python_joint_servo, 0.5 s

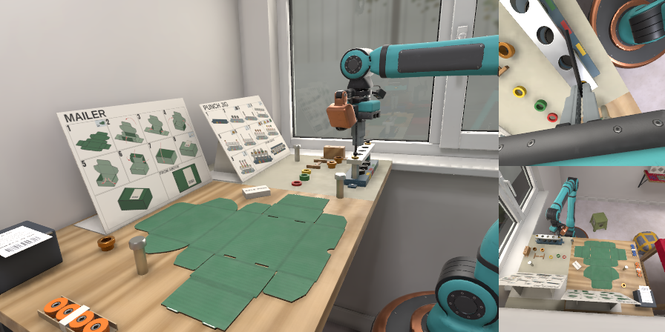R joints 12 -27 116 -2 91 -77, 366 -72 132, -1 -3 -100, -91 42 -1, 5. Camera 228 881 331, 46 -85 -27, -89 -46 -7
arm.servo_j([0.208, -0.479, 2.027, -0.034, 1.595, -1.350])
arm.gripper.move(0.005)

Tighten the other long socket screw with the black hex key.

arm.servo_j([0.209, -0.478, 2.028, -0.034, 1.595, -1.351])
arm.gripper.move(0.020)
